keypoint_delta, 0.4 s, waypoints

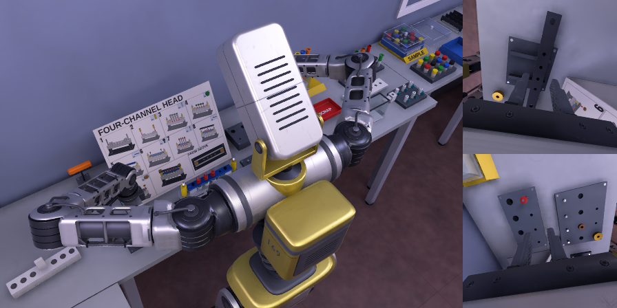R 147 1070 1111, 0 100 0, 56 0 -83, 27. L -268 1148 715, 0 100 0, -56 0 83, 38. Base. Camera 1216, 2 76 65, 100 -3 0

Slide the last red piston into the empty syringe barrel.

R533532549500501501500501501 B500500500
